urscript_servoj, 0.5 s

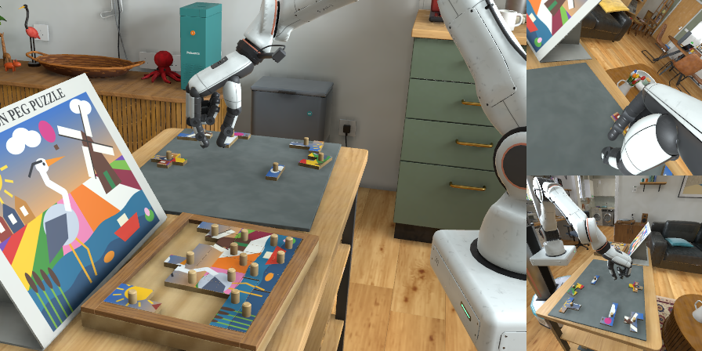R joints 49 33 82 25 61 -97, 597 -417 833, 1 1 -100, 99 17 1, 4, tips 21 48 177, 22 84 178, 9 62 106, -14 57 94, -30 55 85. Torso joints 364. Base. Camera 555 983 1301, -5 -93 -37, -100 4 3
servoj([0.8498, 0.5759, 1.4274, 0.4434, 1.0560, -1.6939])
rq_move(248)
set_thumb([0.021, 0.048, 0.177])
set_index([0.022, 0.084, 0.178])
set_middle([0.009, 0.062, 0.106])
set_ring([-0.014, 0.057, 0.094])
set_little([-0.030, 0.055, 0.085])
set_torso([0.364])
set_base([0.000, 0.000, 0.0000])

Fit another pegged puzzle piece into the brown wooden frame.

servoj([0.9995, 0.8809, 0.9254, 0.2863, 1.3284, -1.7475])
rq_move(249)
set_thumb([0.022, 0.048, 0.177])
set_index([0.022, 0.085, 0.178])
set_middle([0.009, 0.062, 0.105])
set_ring([-0.014, 0.058, 0.093])
set_little([-0.030, 0.056, 0.084])
